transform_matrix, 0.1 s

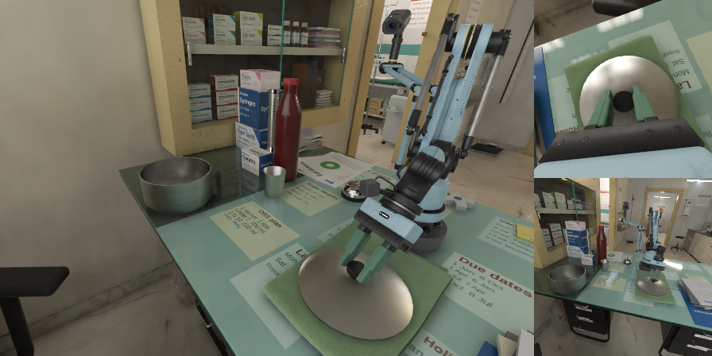R 183 223 72, 48 35 -81, 60 -80 0, 35. Camera 310 598 428, 10 -89 -45, -99 -12 3
matrix: 0.645 0.597 0.477 0.183 0.481 -0.802 0.353 0.223 0.593 0.002 -0.805 0.072; gripper: 0.035

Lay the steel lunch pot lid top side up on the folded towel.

matrix: 0.647 0.596 0.475 0.183 0.482 -0.803 0.351 0.223 0.591 0.002 -0.807 0.072; gripper: 0.000
